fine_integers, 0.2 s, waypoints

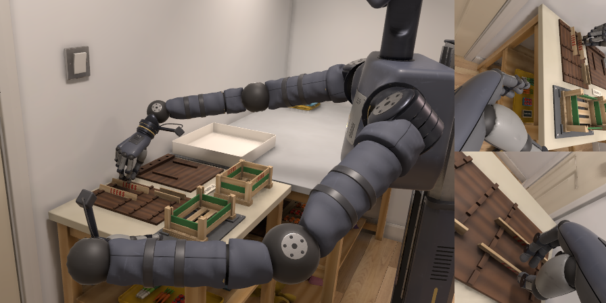R 732 -193 47, 20 2 -98, 37 93 9, 13, tips 15 33 124, 24 61 126, 6 61 125, -10 41 66, -21 39 60. L 567 279 112, -50 -83 -26, -81 33 49, 96, tips 15 12 123, 21 -106 124, 4 -106 125, -13 -107 122, -28 -104 102. Camera 314 1068 609, 9 -94 -34, -99 -11 4
73191,-19311,4693,5627,28940,841,1269,1518,3315,12439,2412,6078,12564,612,6090,12520,-1001,4057,6570,-2113,3942,5953,56671,27925,11227,12988,-13129,3524,9600,1510,1198,12309,2107,-10567,12423,401,-10621,12529,-1251,-10689,12155,-2812,-10439,10221

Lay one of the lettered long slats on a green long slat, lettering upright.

73100,-19309,3370,5472,29010,468,1299,1533,3313,12441,2411,6084,12563,610,6097,12518,-1002,4054,6573,-2083,3947,5965,56684,27942,11213,12987,-13128,3524,9600,1510,1198,12309,2107,-10567,12423,401,-10621,12530,-1251,-10689,12155,-2812,-10439,10221
